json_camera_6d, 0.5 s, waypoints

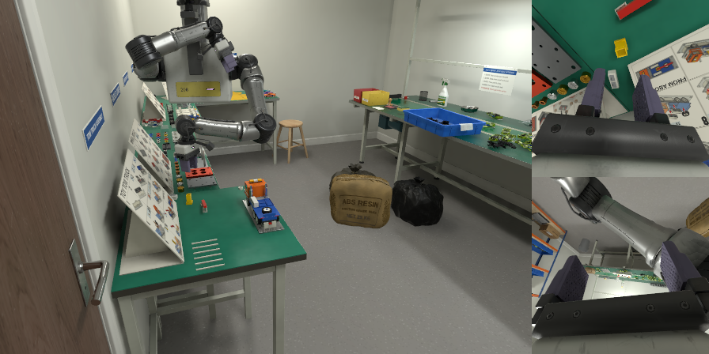R -152 -478 1457, 44 87 22, -20 -15 97, 94. L -311 -41 1370, 1 92 40, -41 36 -84, 38. Base. Camera 674, -1 -92 -40
{"right": {"position": [-0.152, -0.478, 1.457], "rotation": [-0.875, 0.473, -0.107, -0.198, -0.147, 0.969], "gripper": 0.094}, "left": {"position": [-0.311, -0.041, 1.370], "rotation": [0.911, 0.155, -0.382, -0.412, 0.364, -0.835], "gripper": 0.038}, "base": [0.000, 0.000, 0.000]}

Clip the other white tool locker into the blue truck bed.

{"right": {"position": [-0.152, -0.478, 1.458], "rotation": [-0.875, 0.473, -0.106, -0.198, -0.148, 0.969], "gripper": 0.094}, "left": {"position": [-0.406, -0.010, 1.426], "rotation": [0.993, 0.034, -0.114, -0.118, 0.396, -0.910], "gripper": 0.038}, "base": [0.000, 0.000, 0.000]}
